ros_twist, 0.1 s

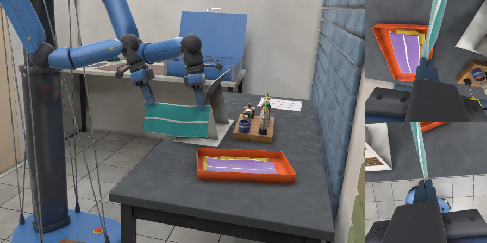R 457 165 211, 30 22 -93, 60 -80 0, 2. L 611 280 210, 17 12 -98, -59 81 0, 2. Base. Camera 1568 -728 568, -69 66 -29, 68 73 4

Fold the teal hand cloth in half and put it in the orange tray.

right_twist: {linear: {x: 0.000, y: 0.000, z: 0.000}, angular: {x: 0.00, y: 0.00, z: 0.00}}
right_gripper: {position: 0.001}
left_twist: {linear: {x: 0.000, y: 0.000, z: 0.000}, angular: {x: 0.00, y: 0.00, z: 0.00}}
left_gripper: {position: 0.002}
cmd_vel: {linear: {x: 0.163, y: 0.084}, angular: {z: 0.01}}
